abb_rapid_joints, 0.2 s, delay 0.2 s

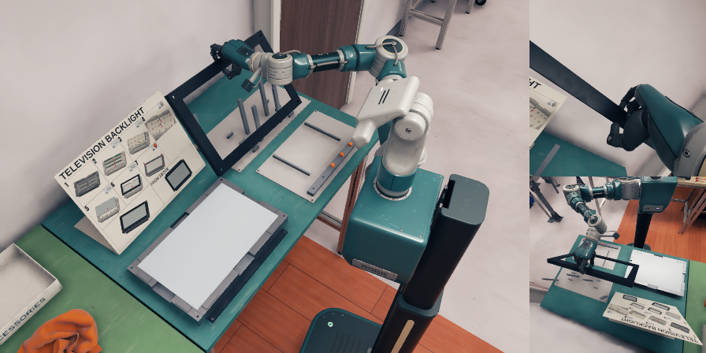R joints 113 70 -104 114 24 -57 79, 642 -306 348, 67 -14 -73, 71 -15 69, 17, tips 17 25 106, 17 68 108, 6 45 63, -10 43 56, -22 41 51. Torso joints 696. Base. Camera 29 692 1205, 27 -59 -76, -91 -42 -1
MoveAbsJ [112.8,69.9,-103.6,113.8,24.4,-56.8,78.7], vmax, fine, tool0;
g_MoveTo 16.9;
Set_thumb [17.4,24.6,106.4];
Set_index [17.0,68.3,108.2];
Set_middle [6.4,44.7,62.9];
Set_ring [-10.0,43.4,55.8];
Set_little [-21.7,41.4,51.3];
Set_torso [696.1];
Set_base [0.0,0.0,0.0];

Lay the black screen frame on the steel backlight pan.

MoveAbsJ [112.8,57.6,-103.5,116.3,37.6,-70.9,81.8], vmax, fine, tool0;
g_MoveTo 1.4;
Set_thumb [17.6,35.0,103.0];
Set_index [19.0,56.2,102.8];
Set_middle [6.4,44.7,62.8];
Set_ring [-10.3,42.8,55.9];
Set_little [-21.0,40.5,52.2];
